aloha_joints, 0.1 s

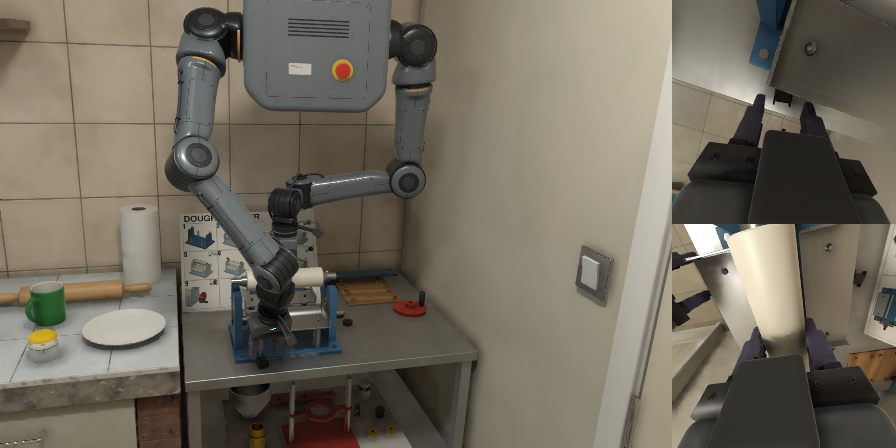R joints 6 8 -88 94 -59 -83 50, 21 61 170, 0 0 -100, 99 12 0, 51. L joints -42 9 -68 58 60 -13 53, -131 116 43, 37 12 -92, 29 -96 0, 48. Torso joints 763. Base. Camera -1437 147 761, 95 -14 -29, -14 -99 4
[-0.728, 0.157, -1.179, 1.012, 1.040, -0.228, 0.927, 0.51, 0.097, 0.137, -1.541, 1.646, -1.037, -1.450, 0.880, 0.55, 0.763, 0.000, 0.000, 0.000]

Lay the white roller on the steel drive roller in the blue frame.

[-0.725, 0.157, -1.177, 1.009, 1.037, -0.228, 0.928, 0.51, 0.097, 0.136, -1.539, 1.645, -1.037, -1.449, 0.878, 0.44, 0.764, 0.000, 0.000, 0.000]
